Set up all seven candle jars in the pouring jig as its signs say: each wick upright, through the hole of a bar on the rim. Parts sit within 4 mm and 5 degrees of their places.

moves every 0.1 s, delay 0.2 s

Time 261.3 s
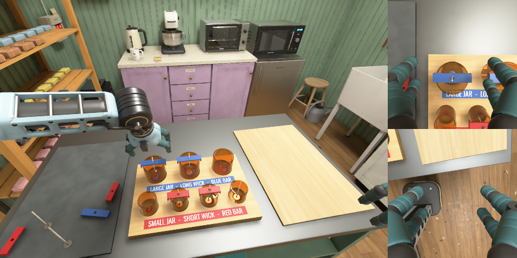C538 R592579291500598521600500500076t519454631i519546631m481546631r481453631e622547213 L465597352494590543599500514095t519556631i519445632m481444631r481556631e406534286

hold
hold
B500497503
B499488512
B498475525
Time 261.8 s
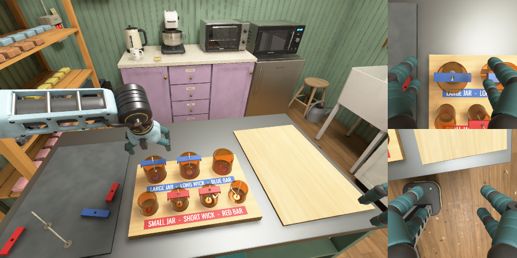C538 R592579291500598521600500500076t519454631i519546631m481546631r481453631e622547213 L465597352494590543599500515095t519556631i519445632m481444631r481556631e406534286

B497462538
B496452547
B496446553
B497444555
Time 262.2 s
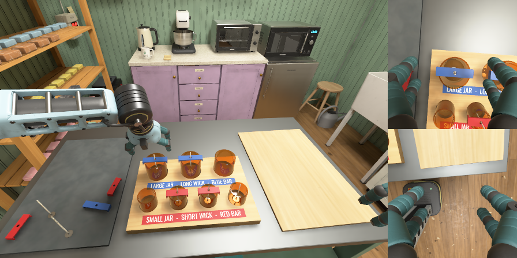C538 R593578291500598521600499500076t519454631i519546631m481546631r481453631e623547213 L465597352494590543599500514095t519556631i519445632m481444631r481556631e407534286

B497446554
B497452548
B497461540
B498472528
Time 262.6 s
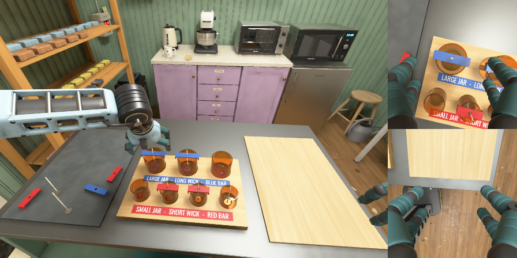C538 R592579292500598521600500500076t519454631i519546631m481546631r481453631e621547214 L465597353493590543599500515095t519556631i519445632m481444631r481556631e405534286

B499486515
hold
hold
hold
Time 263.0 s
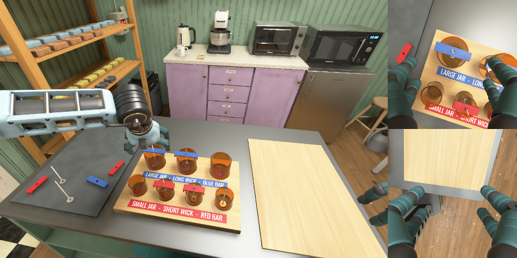C538 R591579291500598521600500500076t519454631i519546631m481546631r481453631e621547214 L464596352493590543599500515095t519556631i519445632m481444631r481556631e404534286

hold
hold
hold
hold
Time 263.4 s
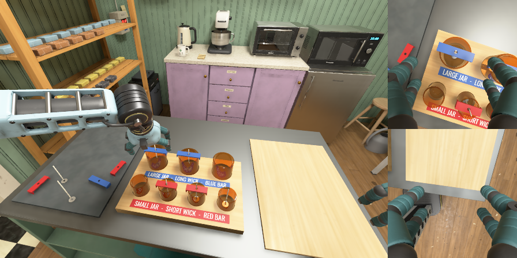C538 R592579291500598521600500500076t519454631i519546631m481546631r481453631e622547213 L465597352494590543599500515095t519556631i519445632m481444631r481556631e406534286

hold
hold
hold
hold
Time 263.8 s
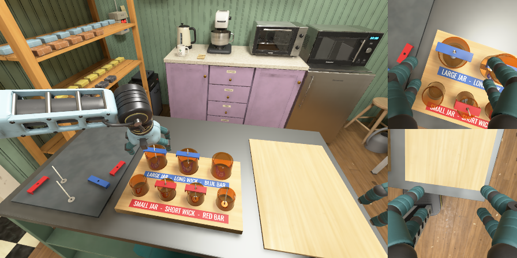C538 R592579291500598521600500500076t519454631i519546631m481546631r481453631e622547213 L465597352494590543599500515095t519556631i519445632m481444631r481556631e406534286

L491500496501501500500t500493500i500506500m500507500r500494500
L480500492502502500500t500488500i500511500m500512500r500489500
L466501488503504500500t500488500m500512500r500489500
L456502484503505500500t500489500i500510500m500512500r500489500
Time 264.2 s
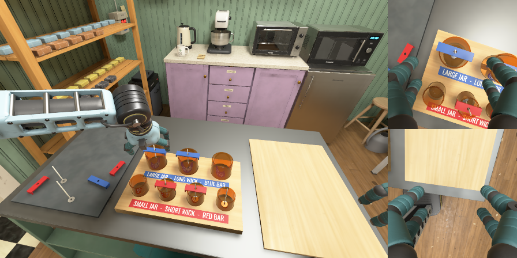C538 R592579291500598521600500500076t519454631i519546631m481546631r481453631e622547213 L462597352494589544599500514084t519550631i519449632m481449631r481551631e403534285

L448502481504506500500t500488500i500510500m500512500r500489500
L444502480504507501500t500488500i500511500m500512500r500489500
L441503479505507501500t500488500i500511500m500512500r500489500
L441503479505507501500t500488500i500511500m500512500r500488500
